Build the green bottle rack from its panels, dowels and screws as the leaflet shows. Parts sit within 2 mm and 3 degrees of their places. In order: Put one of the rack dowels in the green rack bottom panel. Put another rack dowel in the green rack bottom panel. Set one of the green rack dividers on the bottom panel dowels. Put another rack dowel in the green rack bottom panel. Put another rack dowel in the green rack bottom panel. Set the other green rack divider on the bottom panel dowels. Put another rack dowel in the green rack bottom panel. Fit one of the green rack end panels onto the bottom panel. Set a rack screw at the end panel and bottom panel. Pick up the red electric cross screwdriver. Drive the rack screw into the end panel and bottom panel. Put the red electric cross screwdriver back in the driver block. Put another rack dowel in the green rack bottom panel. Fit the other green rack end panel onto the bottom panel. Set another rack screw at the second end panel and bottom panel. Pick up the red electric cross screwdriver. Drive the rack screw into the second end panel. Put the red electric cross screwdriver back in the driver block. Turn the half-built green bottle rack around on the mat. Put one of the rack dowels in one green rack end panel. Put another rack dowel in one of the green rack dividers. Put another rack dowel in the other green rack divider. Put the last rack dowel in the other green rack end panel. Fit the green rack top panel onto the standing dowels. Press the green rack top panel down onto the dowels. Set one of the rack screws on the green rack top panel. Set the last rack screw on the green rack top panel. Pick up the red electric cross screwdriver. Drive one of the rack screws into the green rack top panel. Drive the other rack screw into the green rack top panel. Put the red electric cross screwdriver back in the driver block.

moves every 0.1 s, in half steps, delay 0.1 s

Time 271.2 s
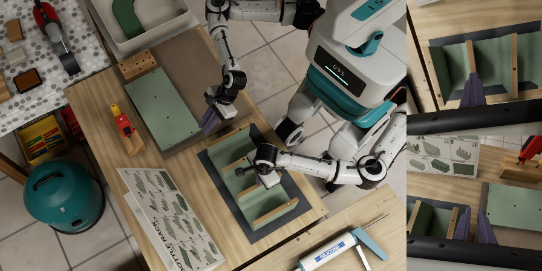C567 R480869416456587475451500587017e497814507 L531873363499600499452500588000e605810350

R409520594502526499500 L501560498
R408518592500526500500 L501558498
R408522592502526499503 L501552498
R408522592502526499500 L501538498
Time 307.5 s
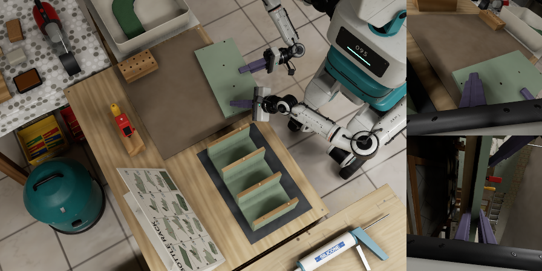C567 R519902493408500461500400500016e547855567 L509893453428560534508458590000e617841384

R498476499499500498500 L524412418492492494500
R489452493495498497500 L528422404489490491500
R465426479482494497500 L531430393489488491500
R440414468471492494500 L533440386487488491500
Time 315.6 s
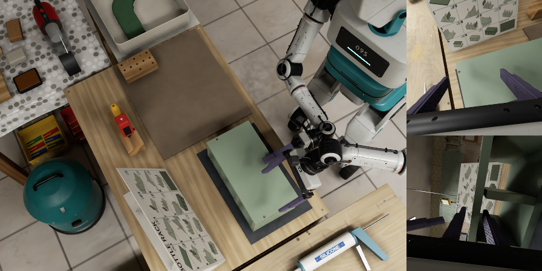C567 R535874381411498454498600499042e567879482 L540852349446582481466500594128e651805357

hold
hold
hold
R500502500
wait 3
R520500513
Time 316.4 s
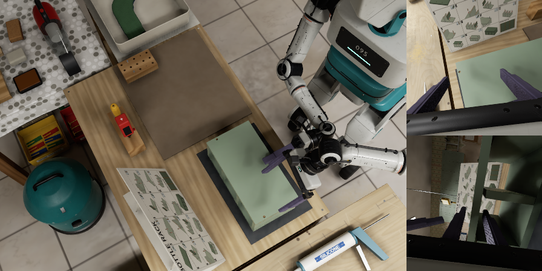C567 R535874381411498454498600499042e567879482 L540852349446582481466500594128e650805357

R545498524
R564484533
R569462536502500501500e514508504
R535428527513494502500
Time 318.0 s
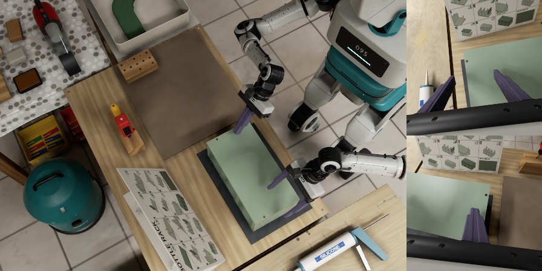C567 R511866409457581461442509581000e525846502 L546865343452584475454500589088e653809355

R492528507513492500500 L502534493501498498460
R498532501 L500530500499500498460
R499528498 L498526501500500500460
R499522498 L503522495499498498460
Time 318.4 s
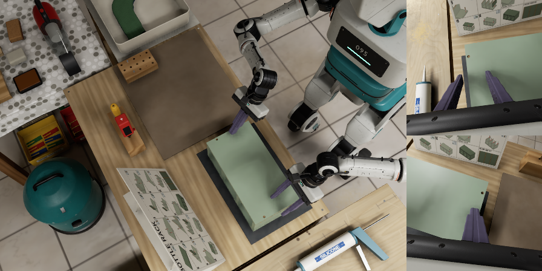C567 R508871411459585466437500578000e525843501 L546871342453585475453500588046e653812355

L505522490499498496462e496496501
R499520498 L499520502e496500501
Le498504501
hold
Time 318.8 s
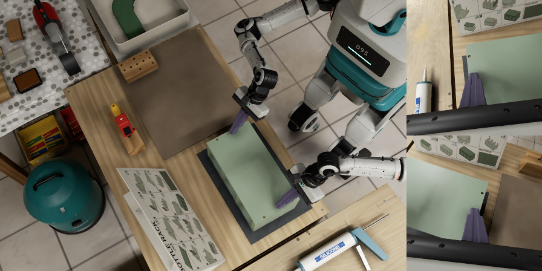C567 R508871411458584466437500578000e525844502 L546871341453584474452500588000e653812355

hold
R498524499 L499516498
R497530497503500495500 L501514498
R496534495 L501512498
R494538495 L502510499
R494542495503502497500 L502508499
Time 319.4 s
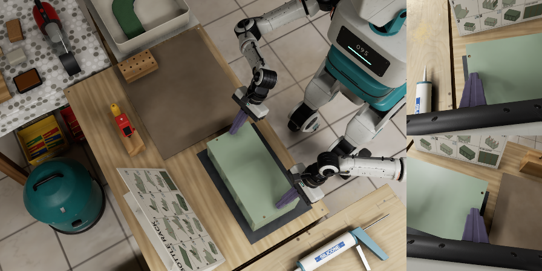C567 R508871411459585466437501578000e525844502 L546871341453584474452500588000e653812355

R494544493
R494544493 L499506498
R494544493503500497500 L497508497
R494538495 L494512495
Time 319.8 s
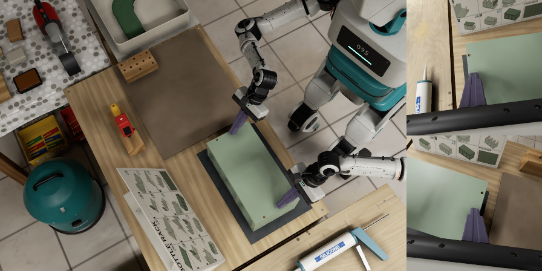C567 R508872411459585466438501578000e525844502 L547871342453585474452501588000e653812355

R496530495 L493520496
R497522497502500499500 L492528494501500498500
R499514498 L491536492503500497500
R501506498 L489542491
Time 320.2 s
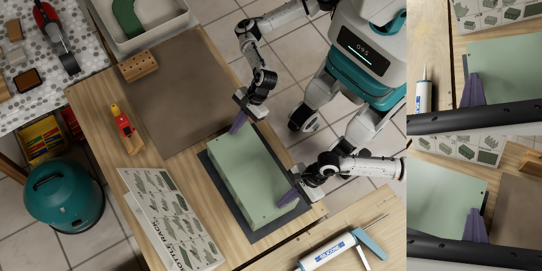C567 R508872411458585467438500578000e525844501 L547871342454585474452500588000e653812355

R501502498499500498500 L489544491501500496500
R499500496 L489544491
R495504497500500500500 L489542491
L491532492500500500500
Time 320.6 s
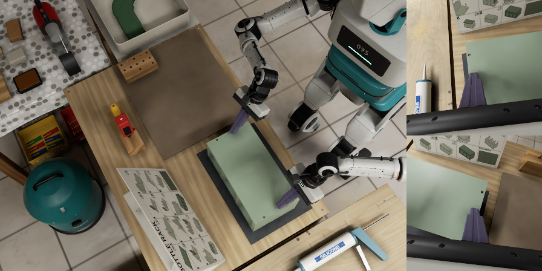C567 R509871412459585466438500578000e525844502 L547872342455586475452501588000e652813355

R496508495 L494522493501500502500
R496508495 L494514495499500502500
L497506497499500502500
R499506496
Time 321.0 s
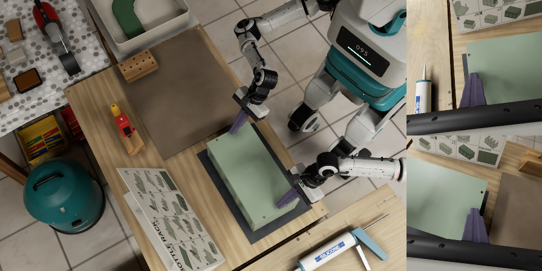C567 R509872412458585467438500578000e525844502 L547872342455585474452501588000e652812355

hold
hold
R493488506500502500500 L500488500
R485474521500506500500 L508470506502502501510
R470476559500514500500e491498538 L533456526512502505509
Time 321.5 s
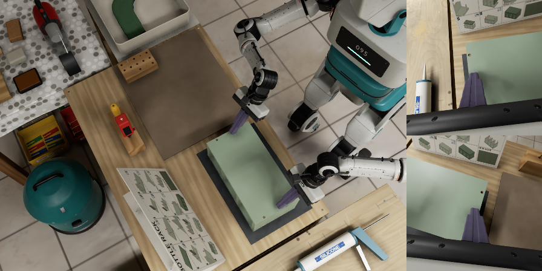C567 R508871412458585467438500578000e524844502 L547871341454585475452500588000e653812355

R454492597499522498510 L562456548518504505524e569486486
R443502617499526498508 L576456561523504506500e586486487
R440502622500528500511 L584456567527504507537e591492492
R440502622502528499500 L589458567529504506500e595500497
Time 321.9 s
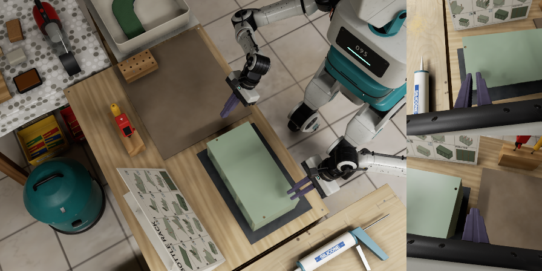C567 R499868430454585473450501587006e522843516 L559862350450586486454488588010e667809353

R440502620502528499507 L586456566529506506526e595502503
R440502620501528502500 L580458564526506505500
R440504622500530500510 L571462558522504504500
R441502624502530499500 L554472542518504503500
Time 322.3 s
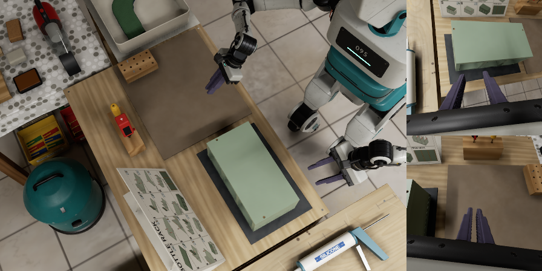C567 R485868457449585483470501595010e523841537 L577852365446584504458468585045e687810353

R442502621502528499500 L535482527513504500500
R442502615502526499500 L517492516508502500500
R446502608500526500500
R462502582500520500500
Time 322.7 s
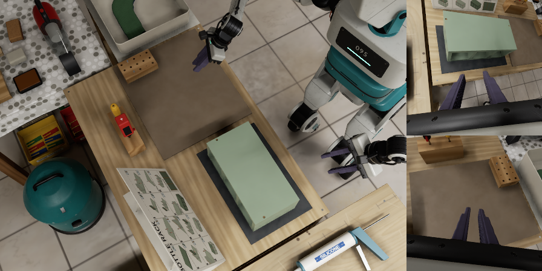C567 R472869484447585495491500600020e528835556 L586848371444582513460460582045e696811355

R475502555502512501500
R487500527502506501500
R496500507
hold
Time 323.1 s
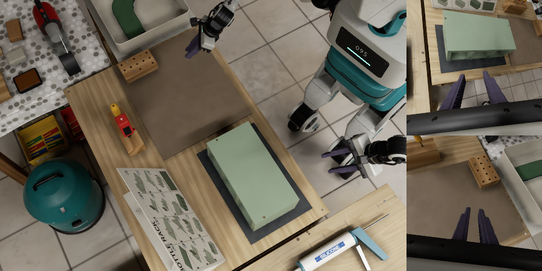C567 R466869497447585501501500600020e532830563 L586848371444582514460459582045e696811355

hold
hold
B501500500
B509500500
B524500500
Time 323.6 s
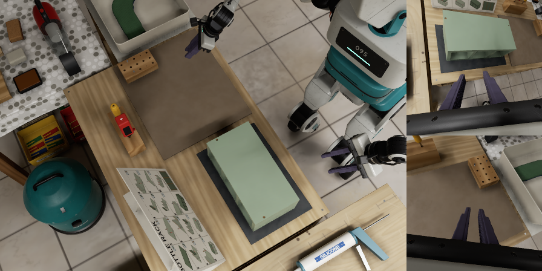C567 R466869497447585501501500600020e532830562 L586848371444582514460459582045e695811355

B540500500
B548500499
B548500499
B539500500
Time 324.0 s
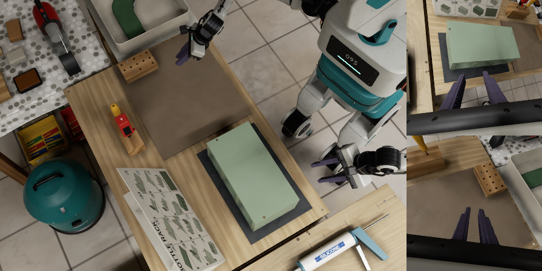C567 R455869487447585501501500600020e521830553 L574848361444582514460459582045e684811345

L502498501 B524500500
hold
R503496503498500501500
hold
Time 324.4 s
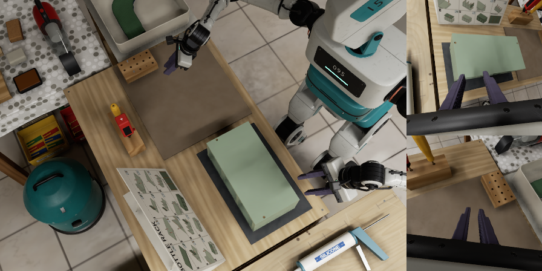C567 R446869479447585501501500600020e511830545 L565848353445582514460459582045e675811337

hold
hold
hold
hold
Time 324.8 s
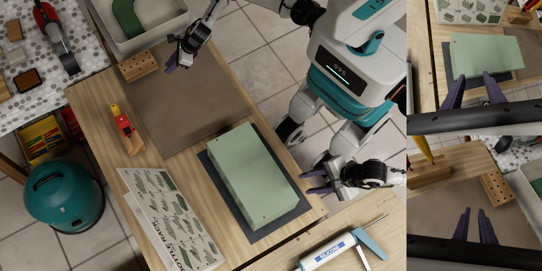C567 R446869480447585501501500600020e512830546 L566848354445582514460459582045e676811337

R483508505500504500500
R462516513501508502500
R438526523501510502500
R419532528501514504500
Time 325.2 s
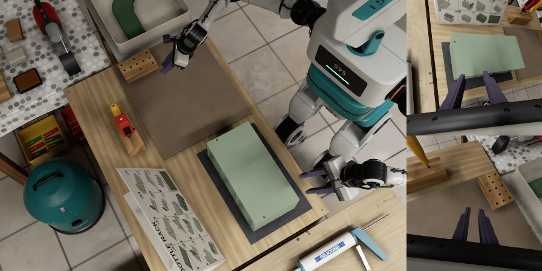C567 R441871481446584503505500600020e512831544 L566848354444582514460459582045e676811337

R405538532501518504500
R400540536501520504500
R404538535502518506500
R415534529502516506500
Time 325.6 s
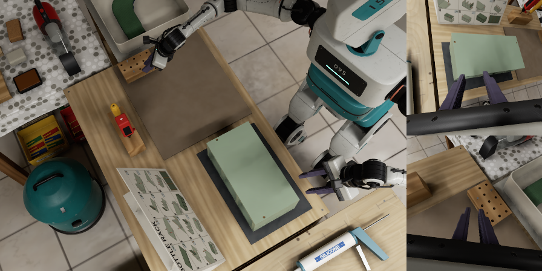C567 R420880489446584511519500598020e508837536 L566848354445582514460459582045e676811337

R436524523499512504500
R458516514499508504500
R479506506
hold
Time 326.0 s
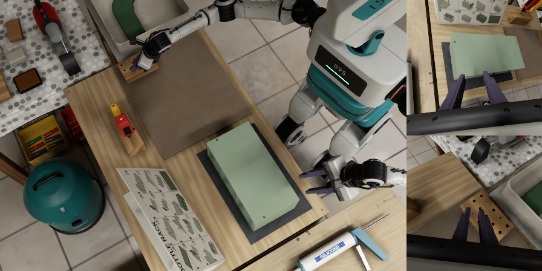C567 R408885493445582515527500596020e505839527 L566848354444582514460459582045e676811337

hold
R501500502
R498504501
R494518500
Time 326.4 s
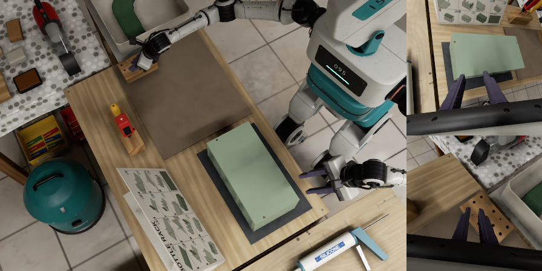C567 R407885493445582515527500596020e505839527 L566848354445582514460459582045e676811337

R489532499502500499500
R490536501
R496530499501500502500
R498518501
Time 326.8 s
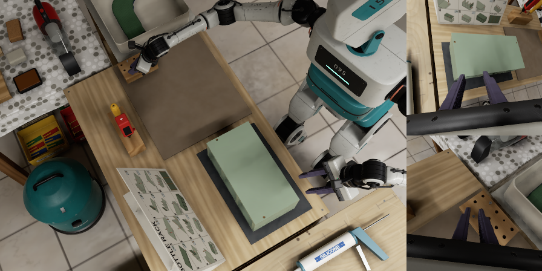C567 R406891493445582516527499596020e505841524 L566848354445582514460459582045e676811337

hold
hold
R500500500500500500480
hold
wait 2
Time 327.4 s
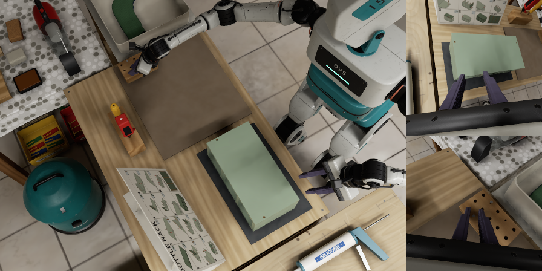C567 R405893493444582516527500596020e505842525 L566848354445582514460459582045e676811337

hold
hold
hold
hold
R500476500
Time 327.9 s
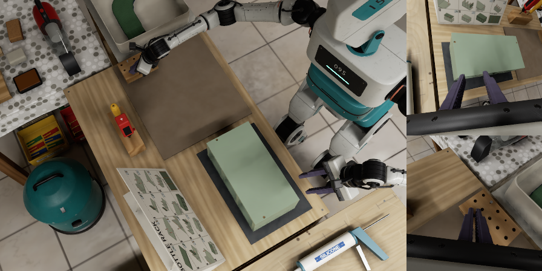C567 R405893493444582516527500596006e505842525 L566848354445582514460459582045e676811337

R500454500
R502436499
R507432494
R531440472499494498500
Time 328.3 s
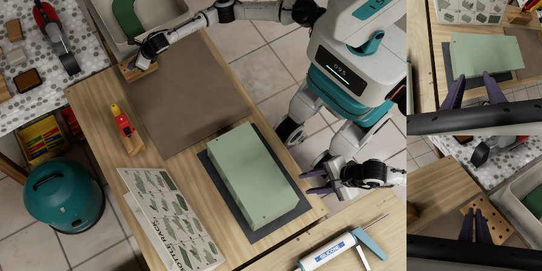C567 R406882493444581516527500596006e504839525 L566848354445582514460459582045e676811337

R561454444499488498500
R583470427502486499500
R594480418502484499500
R598484415499482498500
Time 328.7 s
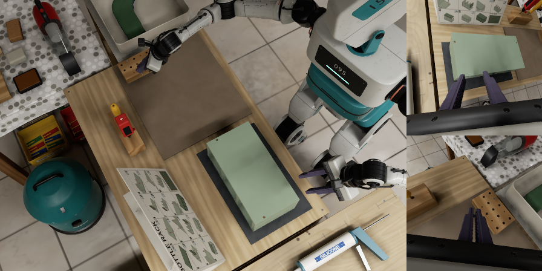C567 R420872480443581511518499598006e505837528 L566848354445582514460459582045e676811337

R597484413499482496500
R599484412499484496500
R599482412499484498500
R599482412501482498500
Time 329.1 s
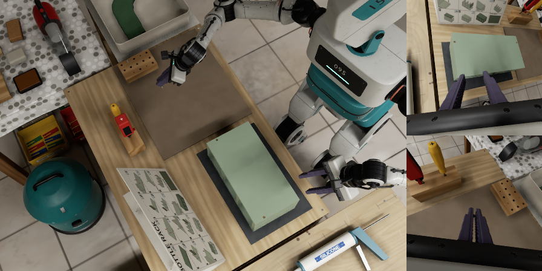C567 R441868462443582503505500600006e505839527 L566848354445582514460459582045e676811337

R599482410501482498500
R599482410499482498500e485494444
R599482410499482498500e481468449
R599482412499482498500e480452446
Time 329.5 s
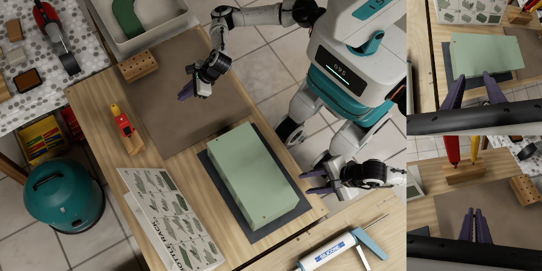C567 R463864443443582496491499600006e502840516 L566848354445582514460459582045e676811337

R599482412499482498500e483444434
R599482412499482496500e487438429
R598482415499482496500e494428423
R594482418499482498500e499422425
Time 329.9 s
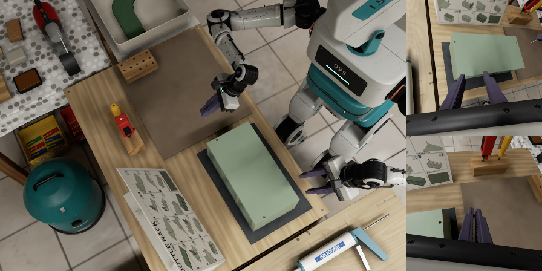C567 R485860424445582488478499598006e499828502 L566847354445582514460459582045e676810337

R586484424499484498500e508420429
R565488443499488498500e511434447
R544492464499492498500e510460464
R522496483e506478484
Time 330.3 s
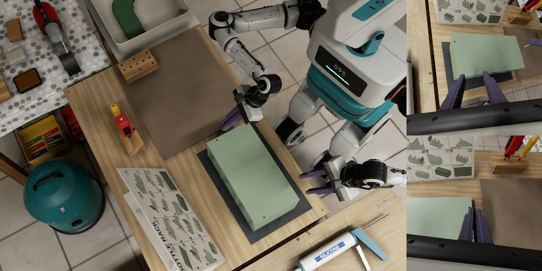C567 R501857410446582483469499595006e500812486 L566848354444582514460459582045e675811337

Re501492498
R499500498
hold
R496500499
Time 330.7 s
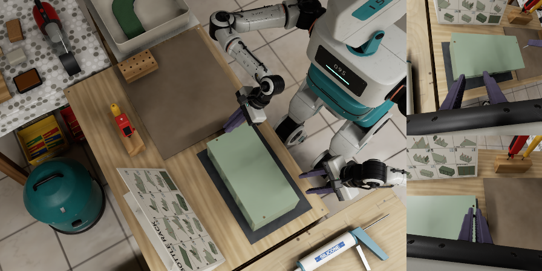C567 R503857408447583482468499595006e501809484 L566848354445582514460459582045e676811337

R477508492
R458516485
R449524482
R453526483500500500500
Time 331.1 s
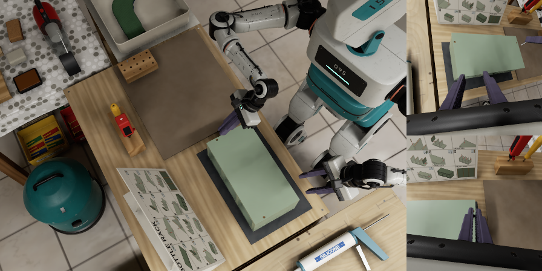C567 R497859406447583483468499595006e500810485 L566848354445582514460459582045e676811337

R472522491
R491516497
R500516500
R502518499
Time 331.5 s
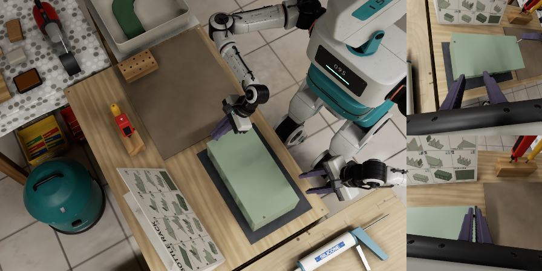C567 R492864404447583483468499595006e500813485 L566848354444582514460459582045e676811337

R500512500
hold
hold
R500510500
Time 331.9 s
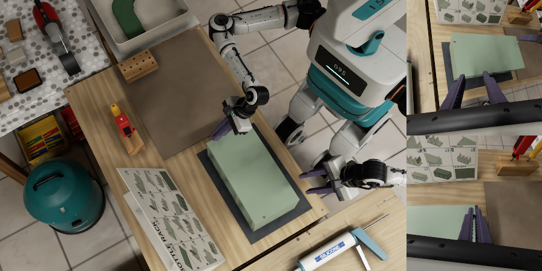C567 R492866404447583483468499595006e500814486 L566848354445582514460459582045e676811337

R502520499500500500516
R500516500
hold
R500502500
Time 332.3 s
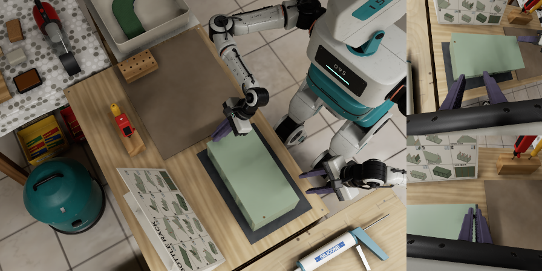C567 R492868404447583483468499595006e500815485 L566848354444582514460459582045e676811337

hold
hold
hold
hold
R497478503
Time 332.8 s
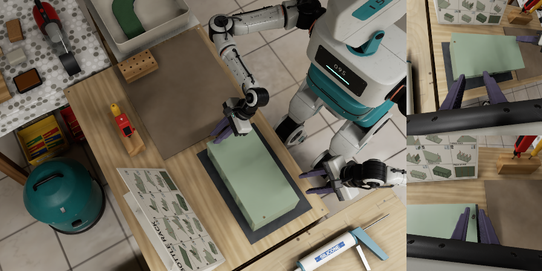C567 R492868404447583483468499595022e500816486 L566848354445582514460459582045e676811337

R488460514500502500500
R459476545500508500500
R429504577500512500500
R413520595500516500500
